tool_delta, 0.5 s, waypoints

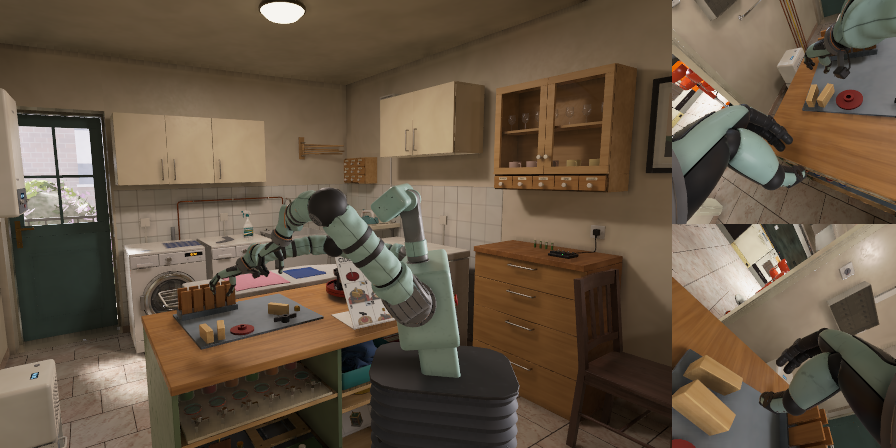R -434 435 1460, -32 94 11, -91 -28 -29, 36, tips 13 15 104, 18 63 105, 3 63 105. L -203 305 1249, 14 96 24, 99 -11 -11, 30, tips 12 -18 104, 18 -60 105, 3 -61 105. Base. Camera 1474, 0 12 99, 100 1 0

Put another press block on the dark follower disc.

R526482585500500499501t500500500i500500500m500500499 L500500500500500500501t500499500i500500500 B500500500
